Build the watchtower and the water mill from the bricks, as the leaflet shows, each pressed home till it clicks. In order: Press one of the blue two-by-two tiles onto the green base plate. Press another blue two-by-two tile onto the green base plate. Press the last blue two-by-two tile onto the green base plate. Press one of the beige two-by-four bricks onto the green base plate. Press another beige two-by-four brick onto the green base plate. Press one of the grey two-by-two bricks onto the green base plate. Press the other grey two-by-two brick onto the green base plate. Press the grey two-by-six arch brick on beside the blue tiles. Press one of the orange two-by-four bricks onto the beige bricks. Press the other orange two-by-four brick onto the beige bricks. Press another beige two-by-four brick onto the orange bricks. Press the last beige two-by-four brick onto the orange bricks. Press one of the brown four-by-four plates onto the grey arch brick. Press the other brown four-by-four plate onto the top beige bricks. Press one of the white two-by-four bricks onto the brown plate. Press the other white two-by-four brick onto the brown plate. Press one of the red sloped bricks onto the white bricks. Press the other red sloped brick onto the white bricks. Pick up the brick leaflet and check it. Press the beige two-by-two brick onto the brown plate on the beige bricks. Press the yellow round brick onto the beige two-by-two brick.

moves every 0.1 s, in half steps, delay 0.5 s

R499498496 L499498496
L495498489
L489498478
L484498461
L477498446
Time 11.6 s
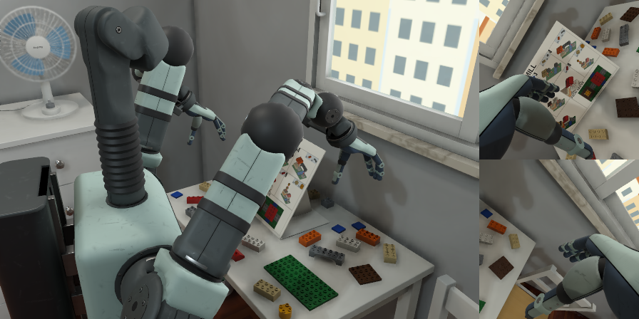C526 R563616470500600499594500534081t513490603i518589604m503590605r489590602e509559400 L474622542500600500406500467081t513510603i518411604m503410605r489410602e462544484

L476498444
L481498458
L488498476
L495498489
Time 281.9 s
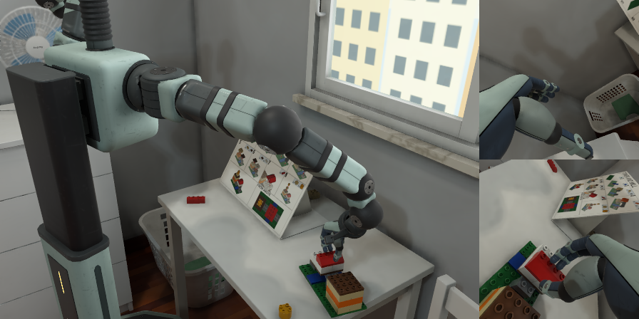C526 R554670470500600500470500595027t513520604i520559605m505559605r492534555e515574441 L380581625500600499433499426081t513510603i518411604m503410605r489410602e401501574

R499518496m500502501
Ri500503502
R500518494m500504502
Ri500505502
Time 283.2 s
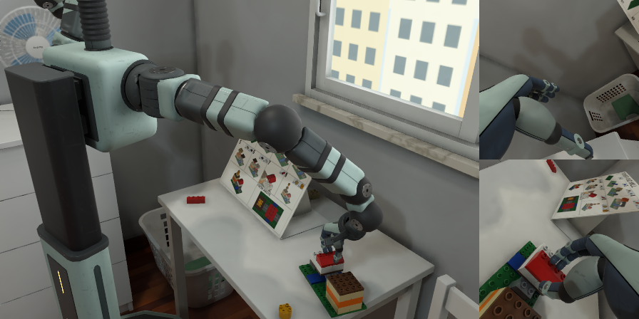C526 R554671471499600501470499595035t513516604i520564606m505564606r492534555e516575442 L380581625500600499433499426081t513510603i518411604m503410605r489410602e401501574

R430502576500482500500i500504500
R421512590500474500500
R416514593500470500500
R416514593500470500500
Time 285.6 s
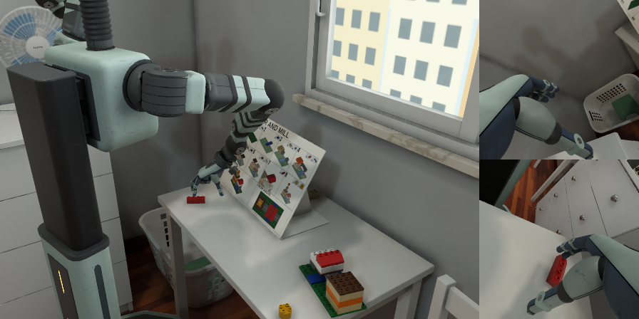C526 R465684574500600499400500502078t513494605i520584605m505585605r492534555e511586533 L380581625500600499433499426081t513510603i518411604m503410605r489410602e401501574

hold
hold
hold
hold
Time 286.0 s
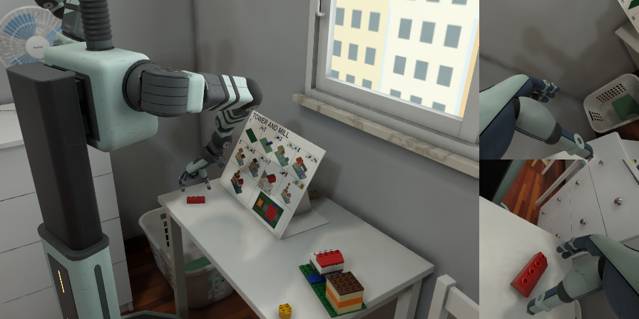C526 R458685582501600500400501496078t513494605i520584605m505585605r492534555e503588541 L379581625500600499433499426081t513510603i518411604m503410605r489410602e401501574

R503500497
hold
hold
hold
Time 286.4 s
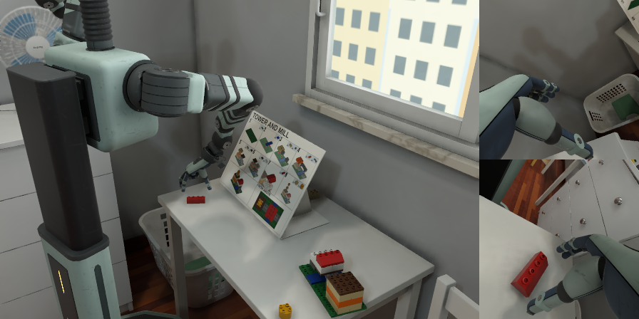C526 R458685582501600500400501496078t513494605i520584605m505585605r492534555e503588541 L380581625500600499433499426081t513510603i518411604m503410605r489410602e401501574

R496512489i500499500m500499500
R496528480501500502500t500502500i500498500
R497536482t500508502i500495501m500496500r500500499
R499536490t500501500i500499500m500499500r500500501
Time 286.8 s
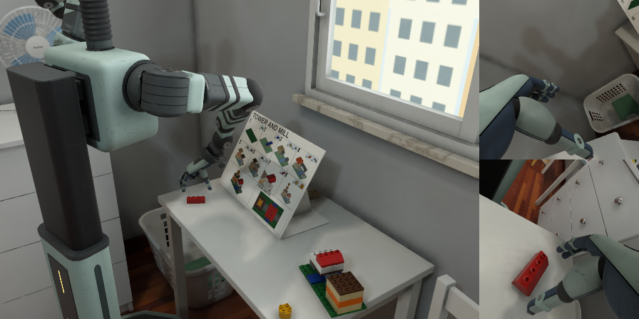C526 R459686582501600500400501496078t513494605i520584605m505585605r492534555e503588541 L380581625500600499433499426081t513510603i518411604m503410605r489410602e401501574

R499522496i500501500
R499508498r500500501
hold
hold
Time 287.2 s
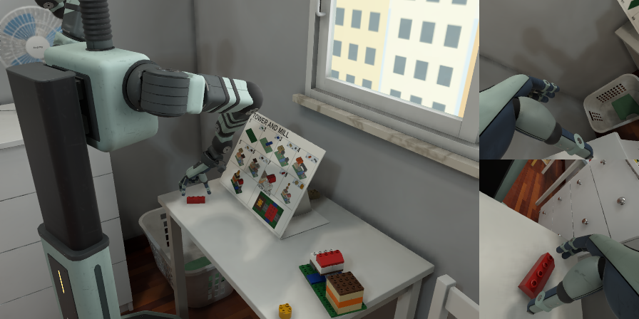C526 R458691580500600500400500496074t513496605i520582605m505583605r492534555e502592540 L380581625500600499433499426081t513510603i518411604m503410605r489410602e401501574

Rt500501500i500498500m500498500
R499500498t500504500i500495500m500495500
R499502498
Rt500504500i500495500m500495500
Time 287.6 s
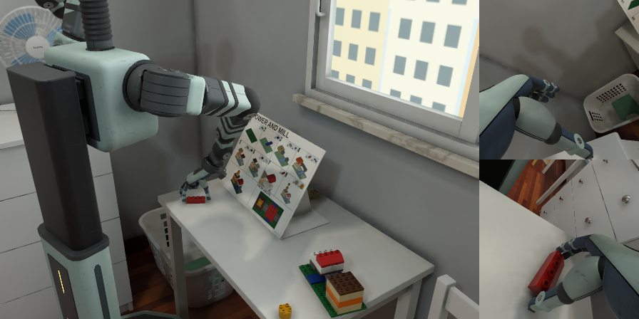C526 R458694579500600500400500496075t512495605i520583605m505583605r492534556e501594540 L380581625500600499433499426081t513510603i518411604m503410605r489410602e401501574

Rt500503500i500495500m500495500
Rt500504500i500495500m500495500
Ri500495500m500495500
R501500497t500499500i500501500m500499500
Rt500507500i500497500m500497499r500500499
R499498496t501516500i500494500m500494499r500500497
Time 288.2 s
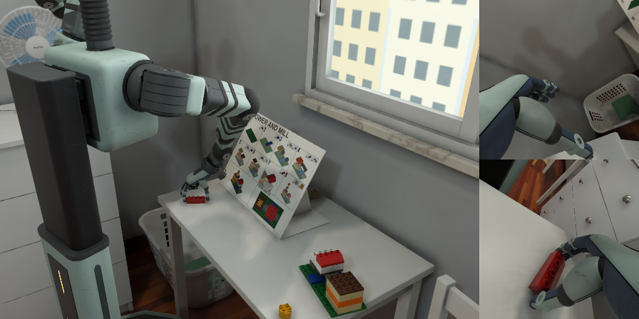C526 R458694579500600500400500496065t513500605i520577605m505577605r492534556e501594540 L380581625500600499433499426081t513510603i518411604m503410605r489410602e401501574

R501494496t501523500i499489500m500491499
R510484486t501520499
R525476471500498500500t501521499i499488500m500489499r500500498
R544474453r500500498
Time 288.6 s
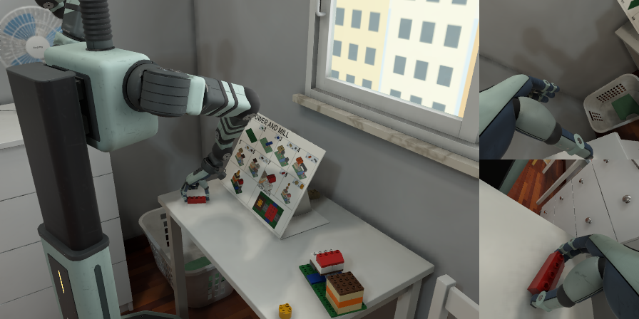C526 R458694579500600500400500496062t513500605i520575605m505574605r492534556e501594540 L380581625500600499433499426081t513510603i518411604m503410605r489410602e401501574

R560478437500496500500r500500498e556474451
R570482428500496500500t500521499r500500498
R573484425500494500500
R572484423500494500500r500500498
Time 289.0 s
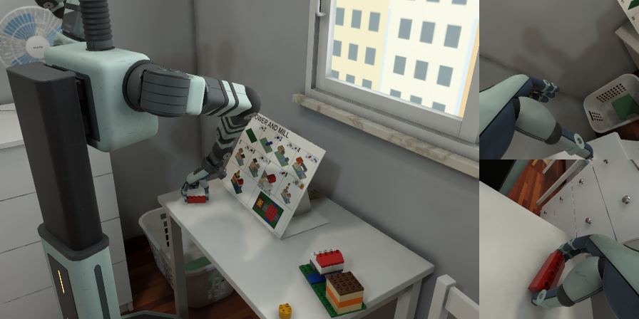C526 R459692577500600500400500496058t513503605i520574605m505574605r492534553e504591538 L380581625500600499433499426081t513510603i518411604m503410605r489410602e401501574

R570484424500494500500
R570484424500494500500
R572484423500494500500r500501498
R572484423500494500500e521456466
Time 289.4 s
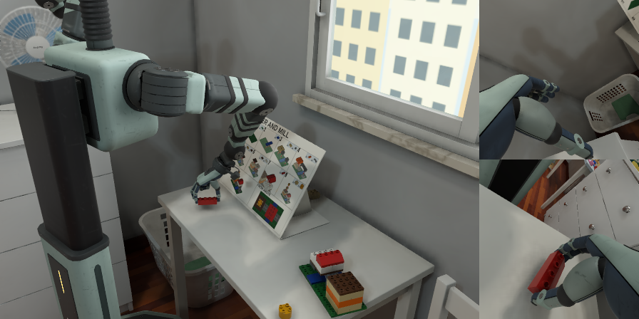C526 R473688564500600500400500493058t513503605i520574606m505574605r492534551e516585527 L380581625500600499433499426081t513510603i518411604m503410605r489410602e400501574

R572484423500492500500e511448482 Le501502502
R571484426499492498500e505450490
R571484426499494498500r500501499e503456491
R572484423500494500500e501462491
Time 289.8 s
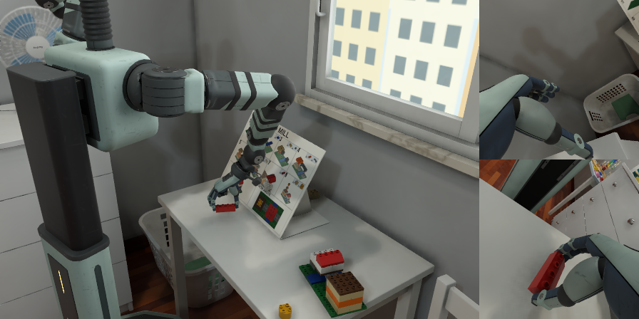C526 R488685547500600501401500488058t512503605i520574606m505574605r492534549e524577515 L380581625500600499433499426081t513510603i518411604m503410605r489410602e400501574

R574484422500492500500e499470496
R572484423500494500500e499482498
R572484423499494498500e499490503
R572486423499494498500e501500497
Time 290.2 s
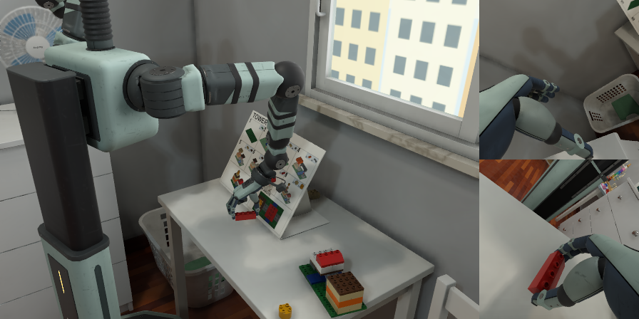C526 R504681531501600501401501483058t512503605i520574606m505574605r492535548e526566511 L380581625500600499433499426081t513510603i518411604m503410605r489410602e401501574

R572486423500494500500e503506491
R572484421500494500500e507516483
R570484424499494498500e507524481
R569486426499496498500e511530474
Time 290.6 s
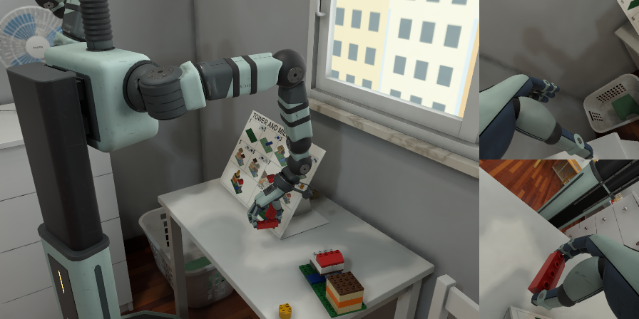C526 R520678514500600501402500479058t512503605i520574606m505574605r492536547e526562510 L380581625500600499433499426081t513510603i518411604m503410605r489410602e401501574

R564488430500496500500e511538461
R550496447e512540458
R534504462499498498500e506536467
R517504480e504520480 Le503500501
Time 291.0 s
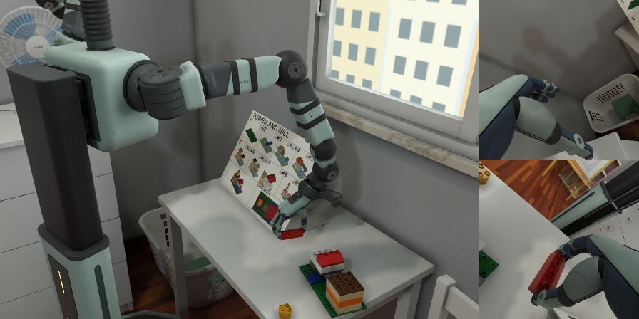C526 R536674497501600501403501474058t512503605i520574606m505574605r492536547e527564507 L380581625500600499433499426081t513510603i518411604m503410605r489410602e401501574

R504500492
hold
hold
hold
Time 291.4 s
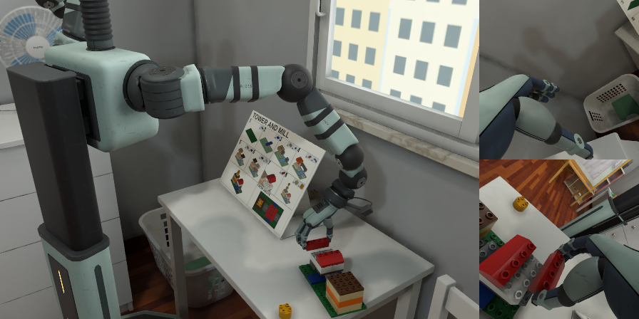C526 R549673484500600501404501472058t512503605i520574606m505574605r492536547e529572499 L380581624500600499433499426081t513510603i518411604m503410605r489410602e401501575

hold
R496498501
R494498502
hold
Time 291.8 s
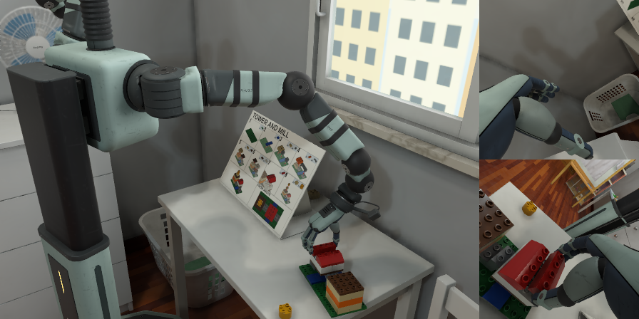C526 R550674482501600501404501471058t512503605i520574606m505574605r492536547e530573498 L380581625500600499433499426081t513510603i518411604m503410605r489410602e401501574

hold
hold
R501500497
R505504496498500501500
R506506494
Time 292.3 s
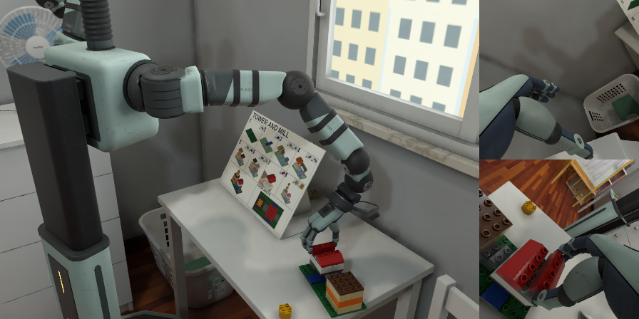C526 R550674482501600501404501471058t512503605i520574606m505574605r492536547e530572499 L380581625500600499433499426081t513510603i518411604m503410605r489410602e401501574

R506504494496500501500
R503506497e500524492
R500506500e498522494
Re499512496
R497502499
